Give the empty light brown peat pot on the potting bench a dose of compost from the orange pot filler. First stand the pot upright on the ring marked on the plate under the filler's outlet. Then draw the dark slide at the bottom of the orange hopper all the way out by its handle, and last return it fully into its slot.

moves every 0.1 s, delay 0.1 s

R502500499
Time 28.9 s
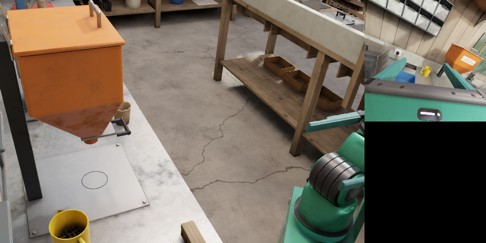C533 R580610393404507474473470591128e709603490

R499497501498500499500
R495495505495501498500
R488491513489503497500
R480486521483505495495
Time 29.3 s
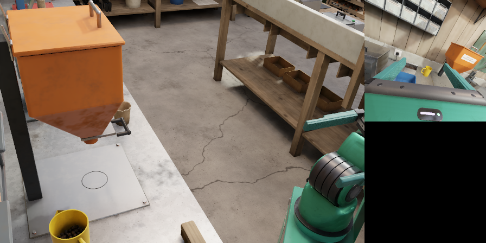C533 R578608395404508475474478594128e708602491

R471483530477506492500
R465482536472507490500
R463486540470508490500
R464491542470509491496
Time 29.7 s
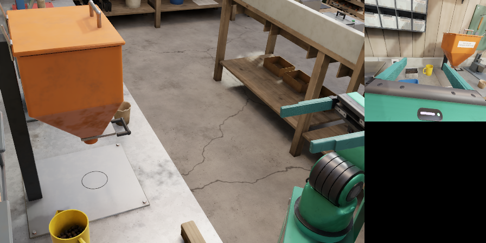C533 R564601409403513480482516597123e703599494

R463498546470510492500e479486507
R465503545471510493497e478486507
R464507547471511493500e478485505
R466509546472511493500e479485503
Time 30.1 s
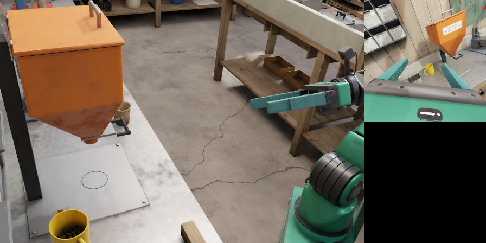C533 R547602428403519487500557582116e697596498

R467513545472511494500e479485503
R469515545472512495496e477485502
R470518546473512495500
R470520546473512495500
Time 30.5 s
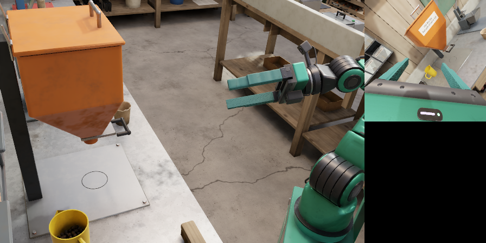C533 R533609447403524494517584552112e692593499

R471523546473513496500
R473524545473513496496e470482501
R474527544473513497500e467482503
R475528543474513497497e465481502
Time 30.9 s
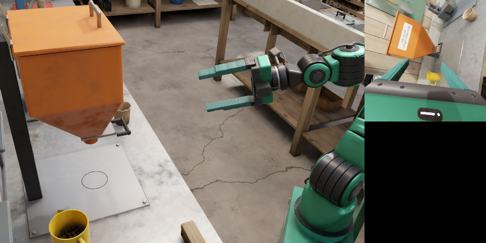C533 R520619466404529501529595511108e685589500

R475529542474514498500e463480500
R475528544474514498500e460480500
R475529544474515499500e457480500
R476528543475515499496e454480500
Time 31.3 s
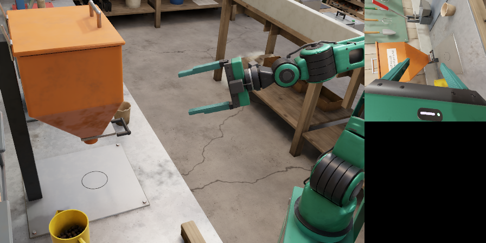C533 R509632485406534508530590470105e675584501

R476529543475515500500e451481501
R476529543475515500500e448483502
R476529544474516500500e445485504
R476529544474516501496e443489508
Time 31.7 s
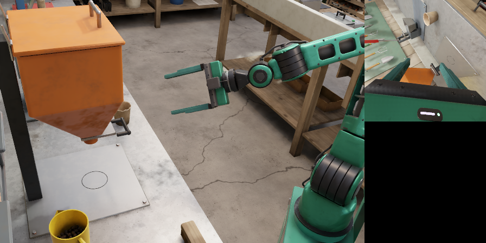C533 R498645503409539514520572433101e660579501

R477528543476516502500e443495514
R476529544476516502500e443502523
R475529543476516502500e445511534
R475530542476517503496e446520544
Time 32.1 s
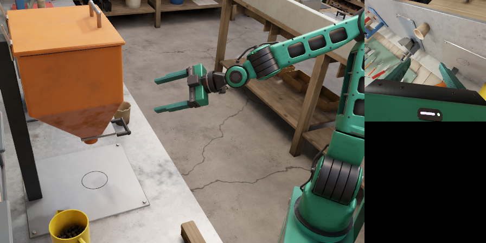C533 R487657521412543520501544410097e643579508

R474532539478516503500
R473534537480515503500
R471536534482514503500
R472536531483513503497
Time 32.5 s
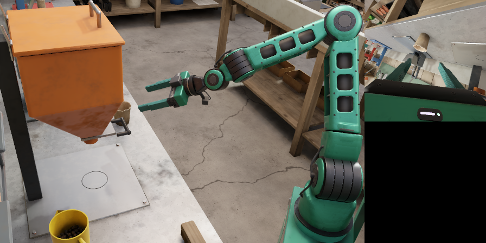C533 R474671537415546526479515403093e627589524

R476532525487510502500
R483522517491507501500
R491510509495504501500
hold
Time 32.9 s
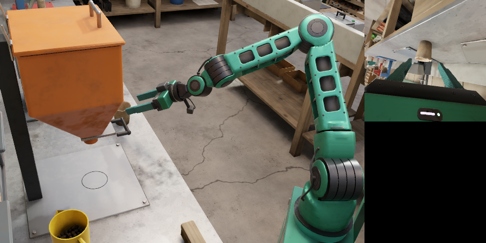C533 R466682544417549528468500405090e617599533

hold
hold
hold
hold
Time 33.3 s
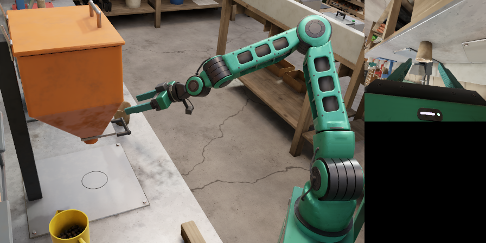C533 R466682545417549528468500405090e617599534

hold
R503497499
R503496499
hold
hold
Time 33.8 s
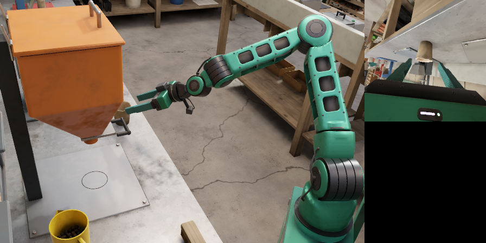C533 R466681544417549528468500405090e618599533

R498502501
R493506503500500500496
R486512506
R482516508
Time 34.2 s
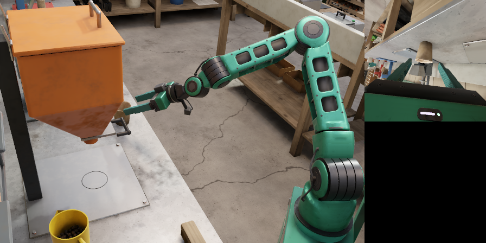C533 R463684546417549528468500405090e614602535

R479519509
R479520509
R479520509500500500496
R480519509
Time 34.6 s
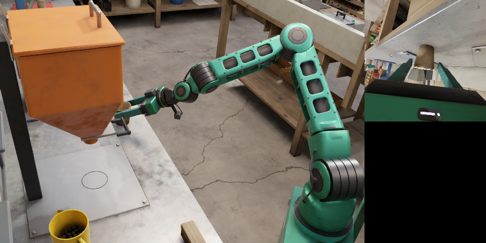C533 R454693549417549528468500405082e605611541

R484514507500501501496
R490509505
R496503502
hold
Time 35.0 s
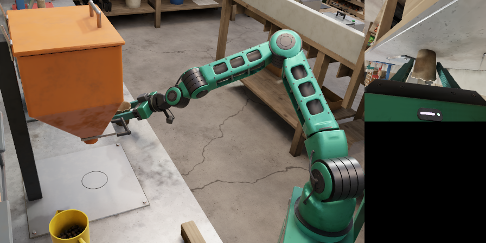C533 R449698552417549528467500405078e600616543

hold
R501498500500500500496
hold
R501498499500500500496
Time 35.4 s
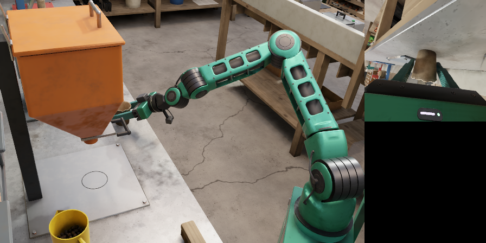C533 R448698552417549528467500405074e600616543

hold
R501498499500500500496
hold
R501497500
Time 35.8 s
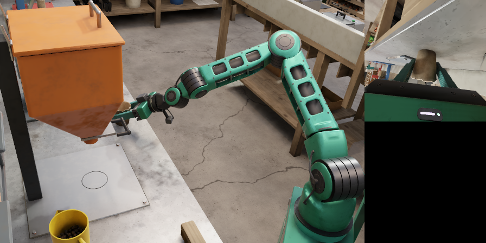C533 R448698552417549528467500405069e600616543

R501492499
R501486498500500500496
R501483497
R501483497
